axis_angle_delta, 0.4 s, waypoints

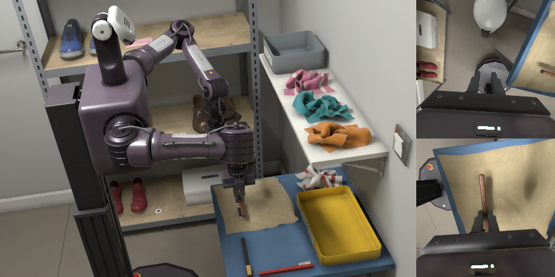R 398 -27 38, 0 0 -100, 100 -1 0, 10. L 362 208 72, 0 0 -100, 18 -98 0, 25. Base. Camera 240 -1318 1207, 4 82 -57, 99 -12 -9

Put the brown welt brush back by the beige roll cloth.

right position: -0.6 2.3 -1.0; rotation: 0.11 0.01 0.99 2.1; gripper: 0.7
left position: 0.0 -0.1 0.0; rotation: 0.99 0.15 0.04 0.1
base: 0.0 0.0 0.0
